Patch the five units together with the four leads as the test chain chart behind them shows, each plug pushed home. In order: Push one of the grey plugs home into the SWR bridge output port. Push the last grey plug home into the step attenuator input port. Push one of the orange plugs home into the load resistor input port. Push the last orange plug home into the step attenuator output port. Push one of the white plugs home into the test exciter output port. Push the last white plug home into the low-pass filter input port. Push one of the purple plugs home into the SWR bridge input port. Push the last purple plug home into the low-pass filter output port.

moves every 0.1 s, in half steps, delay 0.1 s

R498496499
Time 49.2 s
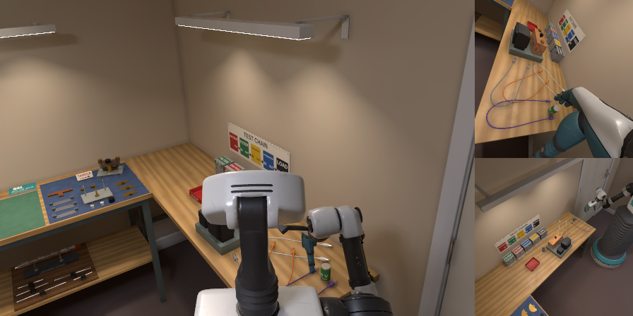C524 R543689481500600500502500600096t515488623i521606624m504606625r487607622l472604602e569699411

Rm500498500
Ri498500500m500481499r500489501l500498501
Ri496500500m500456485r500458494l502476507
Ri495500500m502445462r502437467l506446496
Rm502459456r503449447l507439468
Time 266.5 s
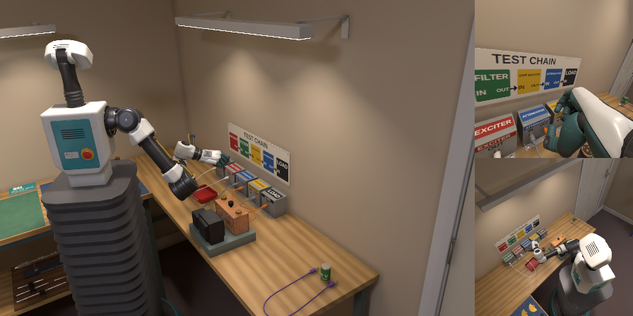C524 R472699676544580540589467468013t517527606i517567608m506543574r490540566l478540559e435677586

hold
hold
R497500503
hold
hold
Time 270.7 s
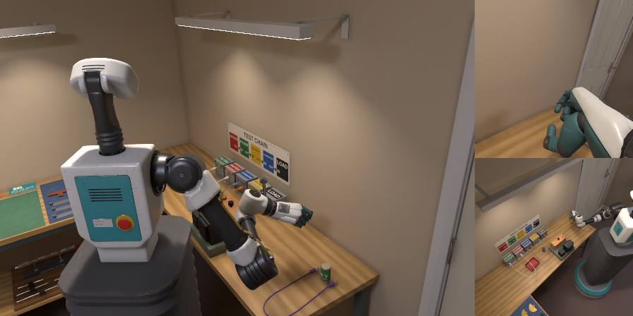C524 R549699542548580535585467458013t517527606i517567608m506543574r490540566l478540559e501678459

B472483496
B474484496
B476486496
B479488497
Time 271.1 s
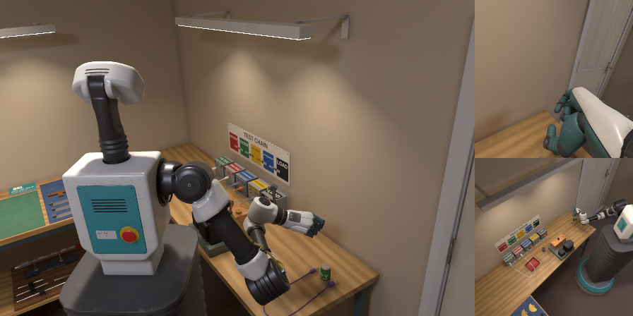C524 R557699528549580534584467457013t517527606i517567608m506543574r490540566l478540559e508678445

B482489498
B485491498
B488493498
B491494499
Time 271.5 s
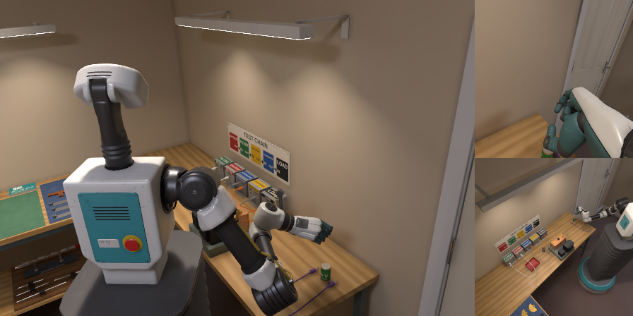C524 R561699519549580534584467456013t517527606i517567608m506543574r490540566l478540559e511678436

B494496499
B497498499
hold
hold
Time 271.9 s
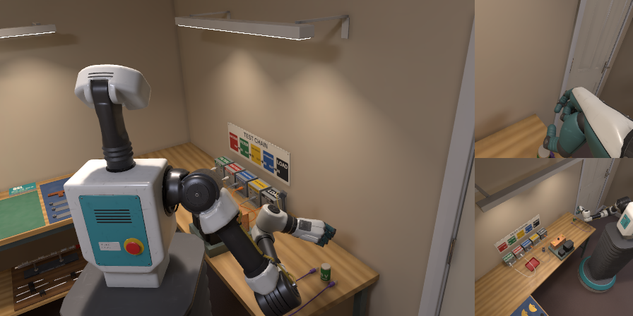C524 R562699516549580534584467456013t517527606i517567608m506543574r490540566l478540559e513678433

hold
hold
hold
R502532485496496507500
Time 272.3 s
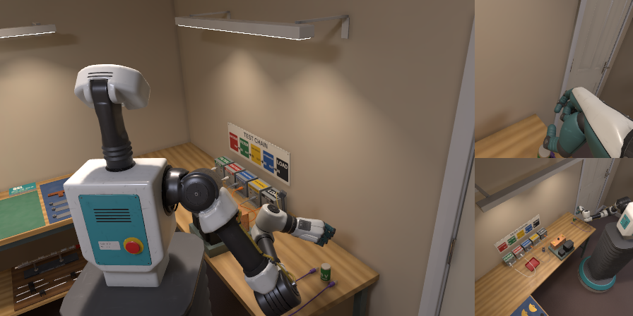C524 R562699517549580534584467456013t517527606i517567608m506543574r490540566l478540559e513678432

R506566469490494517500
R509588458487494522500
R510590460488494524500
R510594468491494527500
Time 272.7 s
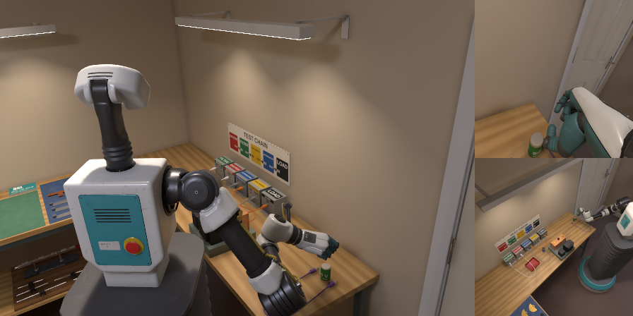C524 R564713511539587530588474461013t517527606i517567608m506543574r490540566l478540559e516674427

R510594477493496529500
R509586487497498528500
R507578496501500525500
R505564503502500522500
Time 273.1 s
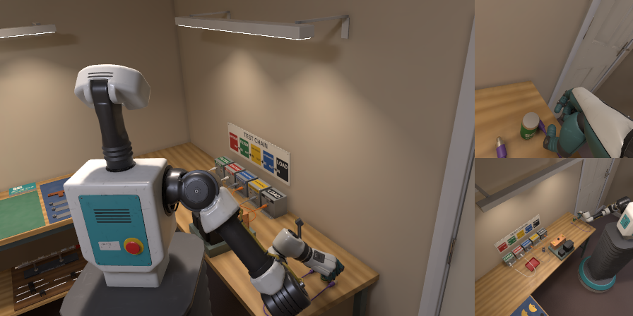C524 R565730506523593527592488464013t517527606i517567608m506543574r490540566l478540559e517672424

R505550505503500518500
R503528503
R501508502501500504500
hold
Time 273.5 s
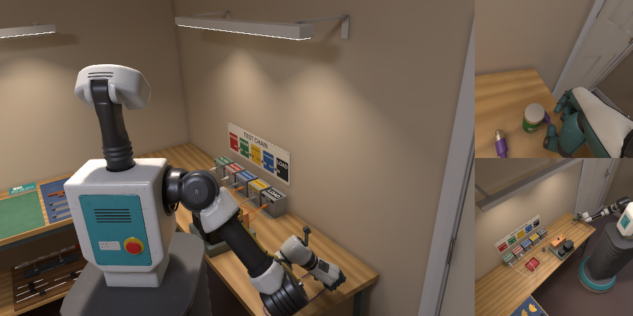C524 R566741507512595529593500464013t517527606i517567608m506543574r490540566l478540559e517673427

hold
hold
R503514503
R508528506
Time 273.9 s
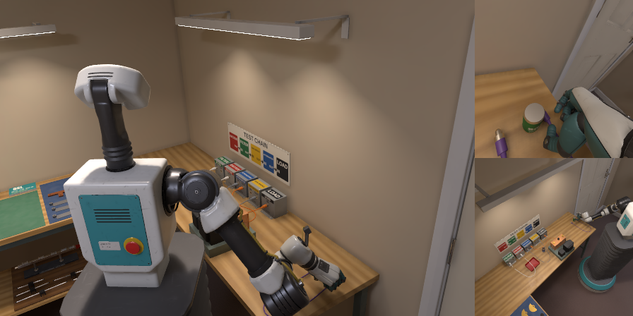C524 R566741506511595529593500464013t517527606i517567608m506543574r490540566l478540559e517673426

R508534508
R506530507
R505522503
R503512497
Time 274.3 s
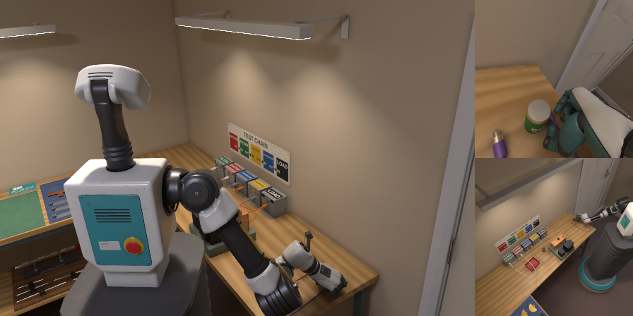C524 R568747507511595529593500464013t517527606i517567608m506543574r490540566l478540559e513677430

R507502488
R509500481
R512500476
R513500478
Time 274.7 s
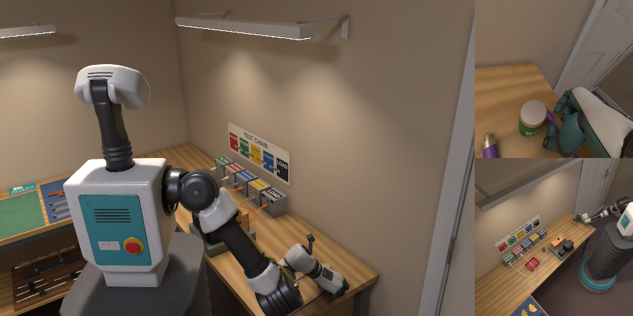C524 R570749505511595529593500464013t518527606i517567608m506543574r490540566l478540559e514676429

R508500483
hold
Rt499500501
hold
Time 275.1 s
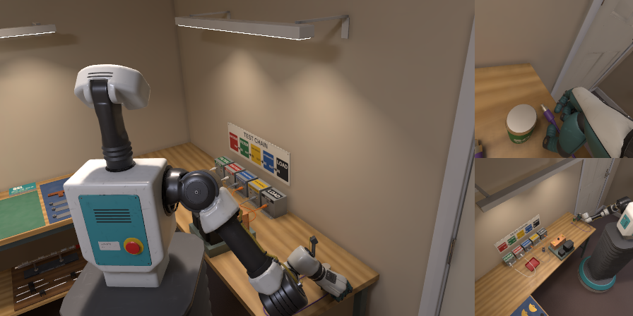C524 R571749502511595529593500464013t518527606i517567607m506543574r490540566l478540559e516674427

hold
R498500501t498500500
hold
hold
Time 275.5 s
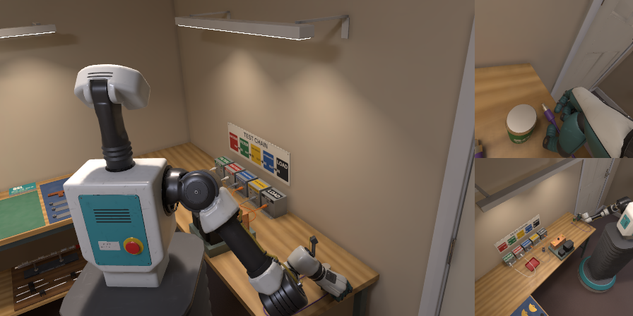C524 R571749502511595529593500464013t518527606i517567608m506543574r490540566l478540559e516674427

R497500503500512500500
R495498505500522500500
R496500509500532500500t499500501
R503500510499534498500
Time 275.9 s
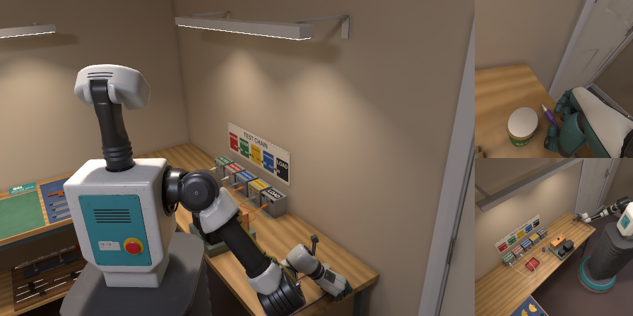C524 R571749503514595528589500455013t516527606i517567608m506543574r490540566l478540559e515675429

R504500507500534500500
R505502503498532501500
R503502503498520501500t501499501
hold
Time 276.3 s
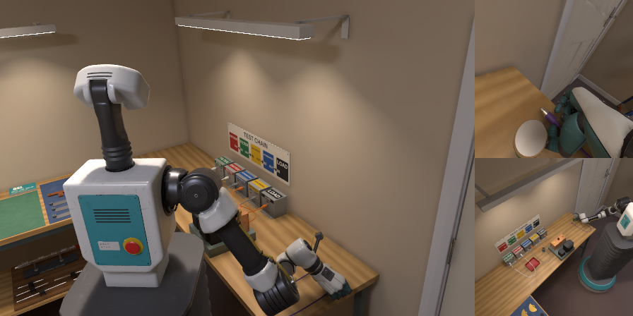C524 R572749503519595524578500437013t516527606i517567608m506543574r490540566l478540559e513679436

Rt502499502
hold
Rt502499502
R499500502499502498500
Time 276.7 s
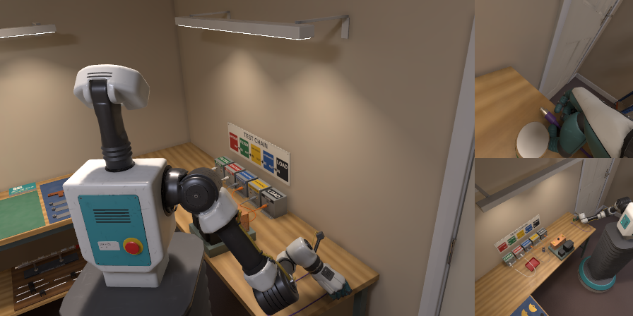C524 R573749503519595524577500436013t516527606i517567608m506543574r490540566l478540559e513679437

R499496502501502498500
R501494504t502499501
R505494505
R505498505
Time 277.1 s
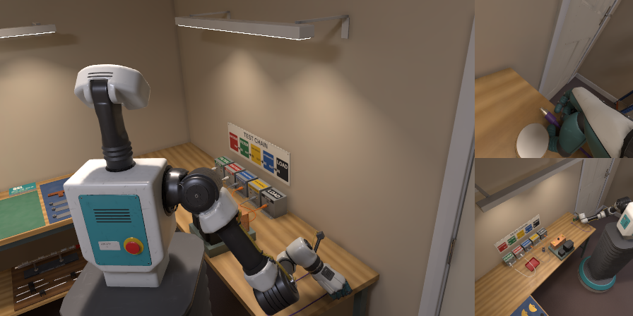C524 R573748503520595524576500435013t518527607i517567608m506543574r490540566l478540559e513679437

R501502504t499500499
R499506502
hold
R498504501t499500500
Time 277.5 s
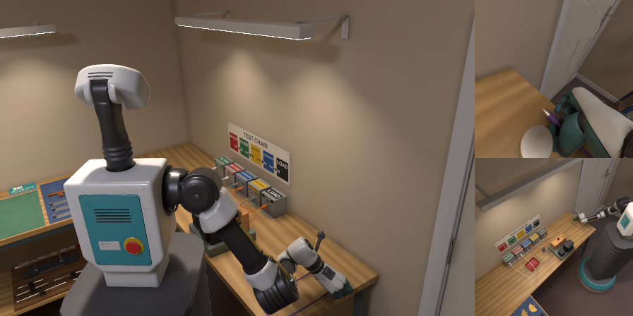C524 R574749504521595525576500435013t518527606i517567607m506543574r490540566l478540559e513680438

Rt498500500
hold
R498504499t499505501i500496501
hold
Ri501495500
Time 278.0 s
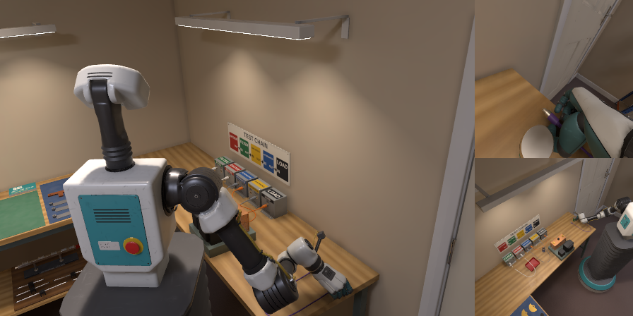C524 R574749504521595525576500435013t518527606i517567607m506543574r490540566l478540559e513680439

Ri501495500
Ri500495500
Rt499502500i500495500
Rt499500499i500498499
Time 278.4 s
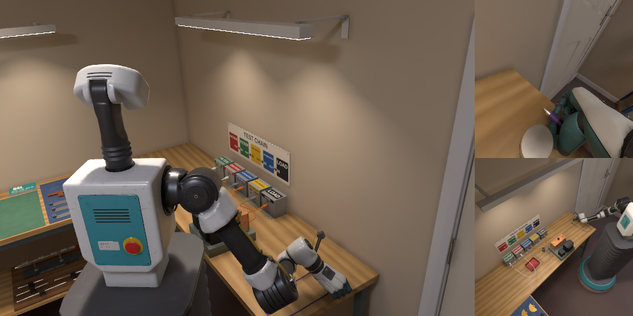C524 R574749504521595525576500436006t518531606i518561608m506543574r490540566l478540559e513680438

Rt500507496i501493496m500500498r500500498l501500498
Rt501513494i502489493m500500497r500500497
Rt501513494i502488493m500500497l501501497
Rt502513495i503487494m500500497r500500497
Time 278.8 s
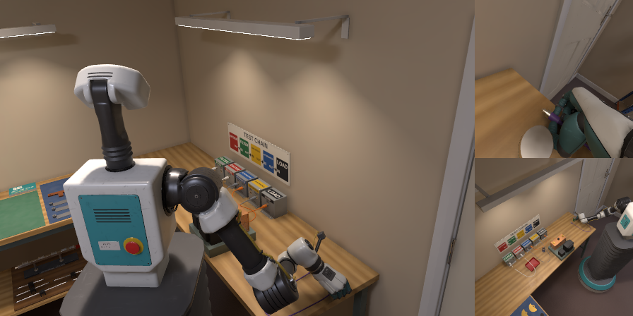C524 R574749504521595525576500435003t518532605i518558606m506543573r490540565l479540558e513680439

Rm500500497r500500497l500500498
Rm500500497r500500497l500500498
R498494501m500500497r500500497l500500498
R498486501
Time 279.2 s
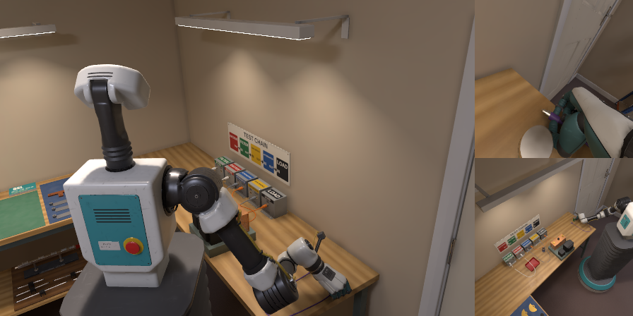C524 R574749504521595524576500435001t518534605i518558607m507543569r490540561l479540555e512680439

R498470501m500500497r500501497l500501498
R496460501t501508497i502490495m500500497l500501498
R496468501t500504499i501494497m500500497l500501498
R498486501m500501498r499501499l500501498
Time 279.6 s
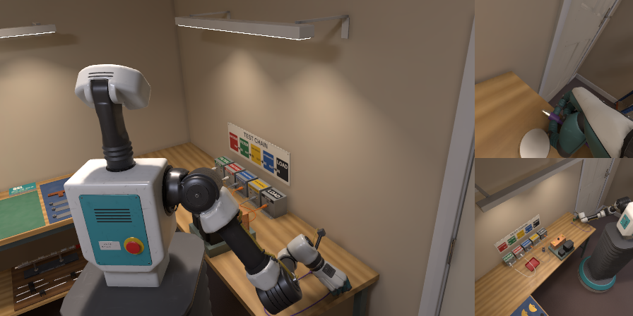C524 R574745504521595524576500435001t518534605i518558608m507543565r490541557l478541552e515678436

Rt501504498
Rm500501499r499501499
R499496502
hold
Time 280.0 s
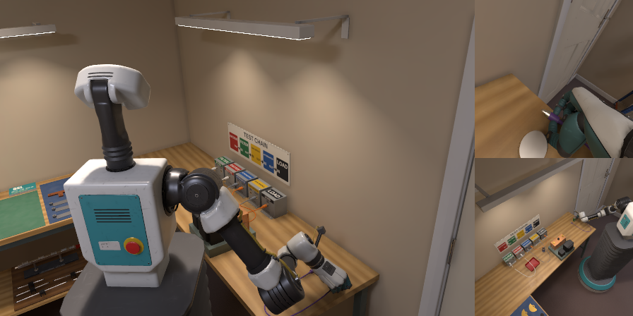C524 R574743504521595524576500435003t518534606i518559608m507544563r490542556l478542551e516677436

hold
R500496500
hold
hold
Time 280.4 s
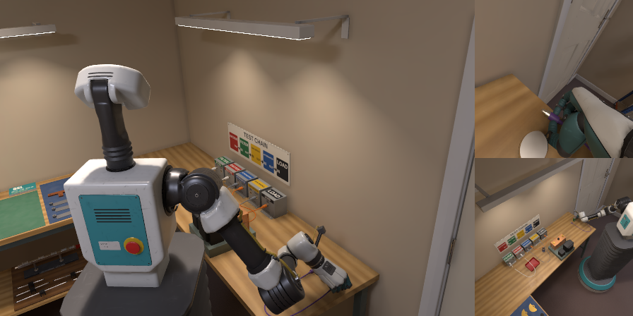C524 R574743504521595524576500435003t518534606i518559608m507545563r490542556l478542551e516677436

R499496502
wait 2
R493466496494498487500t501505498i502492496r500501500
R486434493489494474500
R478406496489494466500
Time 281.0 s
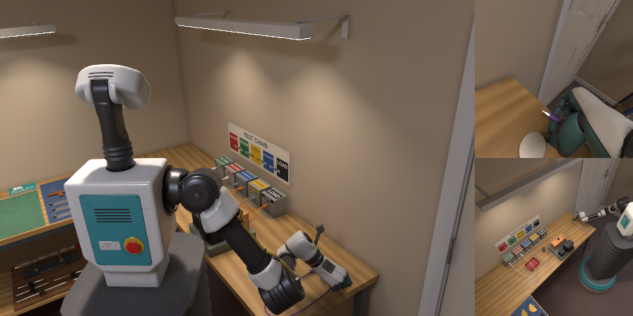C524 R574739503525594523577495436003t518534606i519559608m507545563r490542556l478542551e516677435

R476394502492494463500t501507497i501490495
R474386511498496461500t501509496i501489493
R474386519502496462500t501511495i502488492
R474388526510498466500t502513493i503486491
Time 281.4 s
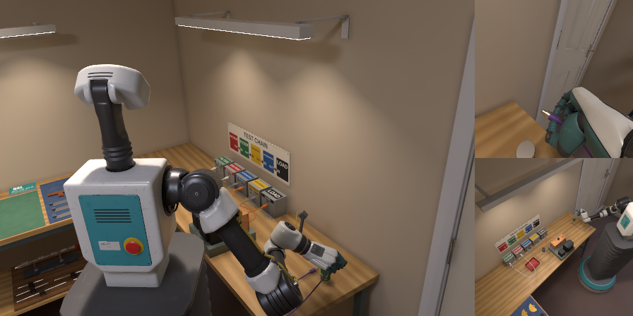C524 R570718504547586520575473440002t518534606i518558608m507545563r490543556l478542551e514677432

R473390532514498469500t502514493i503485491
R473390536517500472500t502515492i503485490
R471392539520500476500
R470390541525500477500
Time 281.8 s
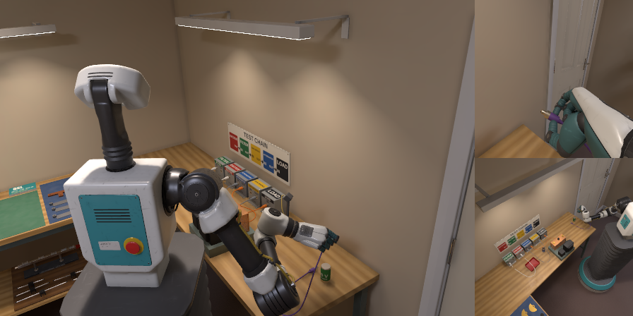C524 R566697510563573529569465437002t517534605i519558607m507545563r490543556l478542551e512678433

R472394541528500480500
R472394541530500481500
R472394541533500483500
R472394541533498485500
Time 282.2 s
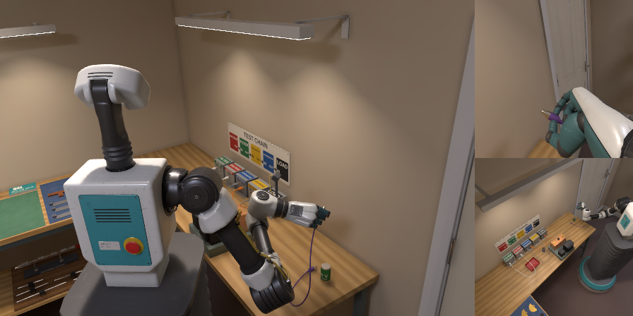C524 R561675518571557541565469431002t517534605i518558607m507545563r490543556l478542551e510681440

R474394542534498487500
R476394542537498490500
R477392544539498491500
R477394544537496492500
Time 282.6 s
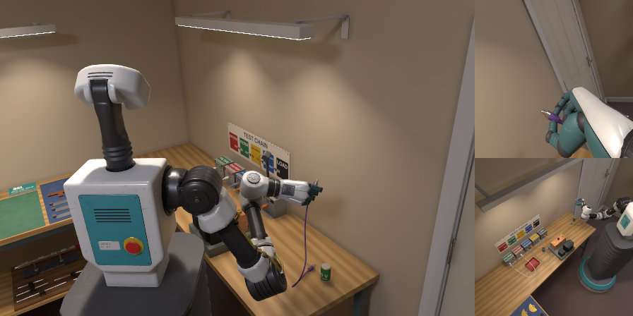C524 R556654527575540553564482425002t517534605i518558607m507545563r490543556l478542551e507684453

R477394544538494494500
R477396544536490494500t503512494i503486491
R479394543536488496500t503512495i503487492
R479396545534486497500t503513494i503486491
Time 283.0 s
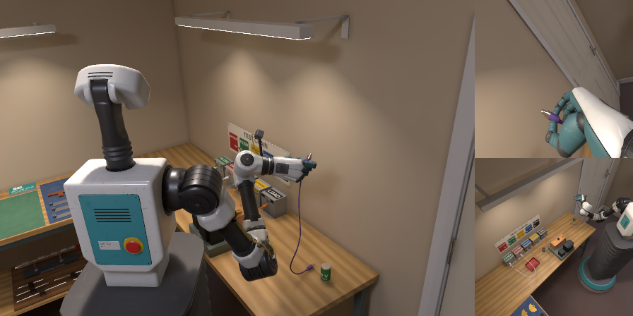C524 R552635535573524563566497425002t518534605i518558607m507545563r490543556l478542551e503684471

R478394548534484497500t502509496i502490494m500501499r500501499
R479398551532482497500t501506498i501492496
R477400554531480498500t501505498i501493496
R478404558526478497500i502492496
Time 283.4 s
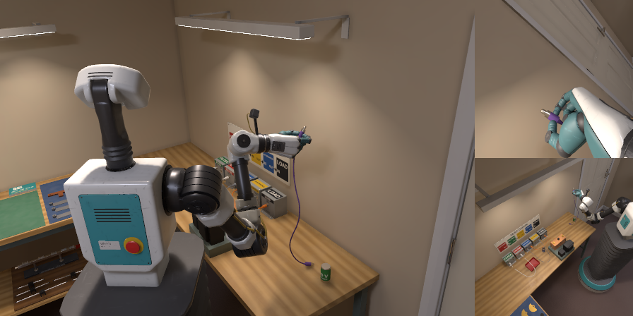C524 R548612546565505576574514435003t518534606i518558607m507546562r490543555l478542550e498678490

R477406562524478496500t501508496i502490494m500500501
R478410570522476496500t501510495i502489493
R475416575518474497500t502512494i503487492
R473422582514472496500t502513493i503486491
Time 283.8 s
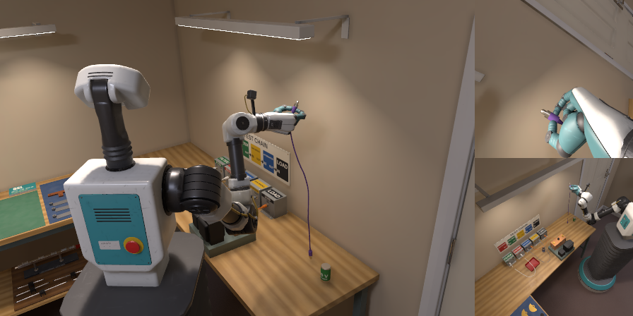C524 R544594560553492585584522450003t518534606i518558607m507546563r490543555l478542550e492669506

R471430585512472497500t503515492i504485490
R471436591508472498500
R470444595506472498500t503516492i504483490
R469454600501470498500
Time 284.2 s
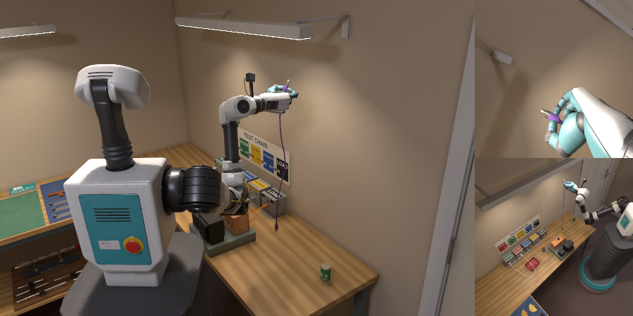C524 R538581578536485592592524468002t518534605i518558607m507546563r490543555l478542550e486659518

R468464602499472498500
R467472600498472499500
R468478596496474499500
R472484580496478499500
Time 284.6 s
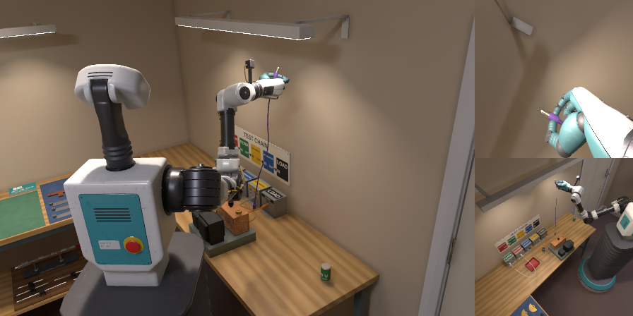C524 R531574599518485597596523486002t518534605i518557607m507546563r490543555l478542550e482649525

R477490562496484501500
R487496535498490501500
R492496510
Rt502512495i503487492
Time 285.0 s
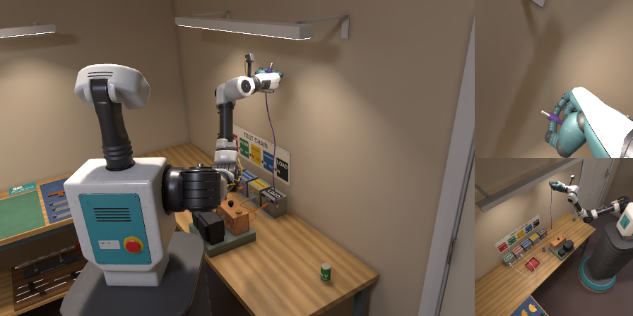C524 R527573610508487599597523495002t518534605i518557607m507546563r490543555l478542550e480642528

R497496497t501507497i502491495m500500499
Rt501506498i502492496
hold
Ri501491495
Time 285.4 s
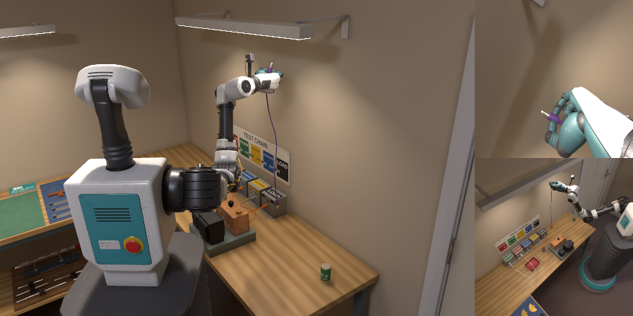C524 R527573610508487599597523495003t518534606i519558608m507546562r490543555l478542550e480642528

hold
B501501500
B504502500
B508504501
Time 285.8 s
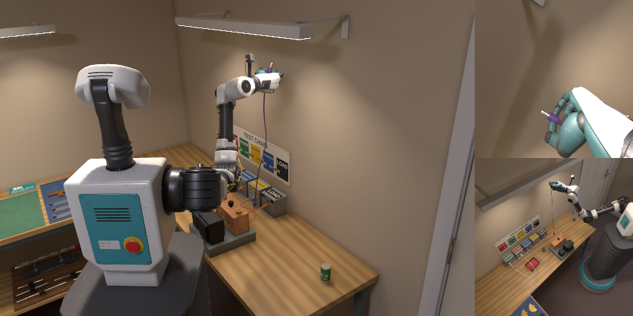C524 R527573610508487599597523495003t518533606i518558608m507546562r490543555l478542550e480642528

B511507502
B515510503
B519512503
B523514503
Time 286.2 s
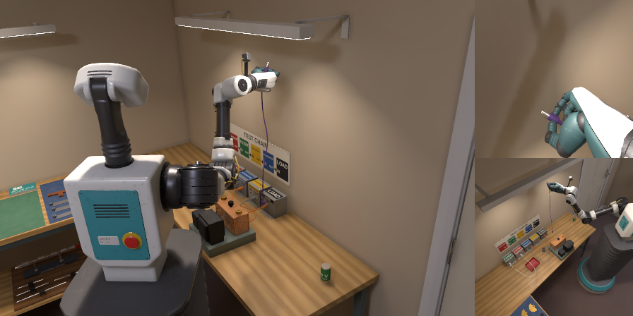C524 R523573616507487599597523496003t518533606i518558608m507546562r490543555l478542550e477642533

B526516503
B528518504
B531520505
B535522505
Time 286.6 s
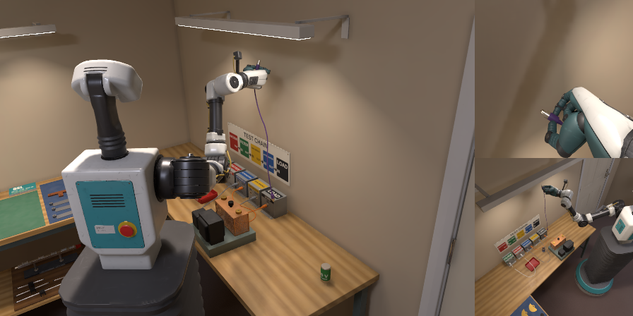C524 R515573630506487599597523497003t518533606i518558608m507546562r490543555l478542550e471642545

B537523505
B540525506
B542526507
B545528507
